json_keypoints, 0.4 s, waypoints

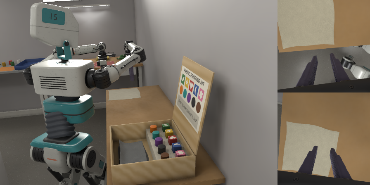R 578 -210 141, -1 0 -100, -88 -48 1, 38. L 477 -28 142, -1 0 -100, -87 -49 1, 38. Base. Camera -1085 -856 642, 89 32 -33, 32 -95 -5
{"right": {"points": [578.6, -210.0, 260.8, 603.2, -196.4, 140.5, 552.2, -224.5, 141.0]}, "left": {"points": [478.5, -28.8, 261.9, 451.8, -42.5, 142.2, 502.2, -13.9, 141.7]}, "base": [0.0, 0.0, 0.000]}

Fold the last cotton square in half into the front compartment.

{"right": {"points": [649.3, -217.9, 177.3, 675.4, -206.4, 57.2, 622.6, -231.1, 57.5]}, "left": {"points": [561.8, -30.7, 177.7, 535.0, -43.0, 57.8, 587.3, -17.8, 57.6]}}
